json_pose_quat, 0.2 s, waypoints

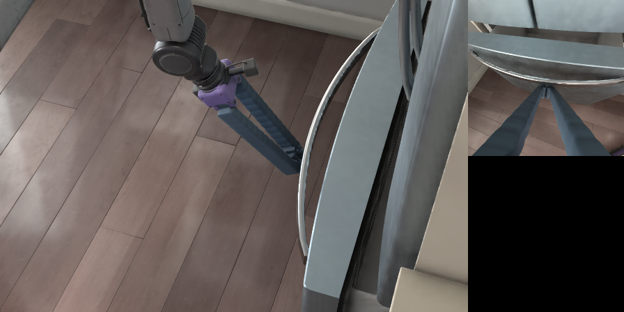R 387 -721 638, -8 -51 -86, -88 43 -17, 0. Camera -577 -310 1903, 61 -18 -77, -31 -95 -2
{"arm": {"position": [0.387, -0.721, 0.638], "rotation": [0.170, 0.491, -0.829, 0.204], "gripper": 0.000}}

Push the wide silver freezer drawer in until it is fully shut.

{"arm": {"position": [0.362, -0.754, 0.638], "rotation": [0.178, 0.488, -0.829, 0.207]}}
